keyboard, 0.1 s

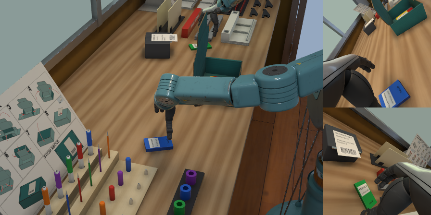R 211 769 1790, -5 100 3, -61 -5 79, 66, tips 15 6 124, 21 87 125, 4 88 126. L 15 782 1100, -3 100 5, 20 5 -98, 96, tips 16 21 118, 21 -114 119, 4 -115 120. Base. Camera 879, 0 55 84, 100 -1 0

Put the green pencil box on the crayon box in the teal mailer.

R> a4 f3 w3 e4 L> a3 r1 s3
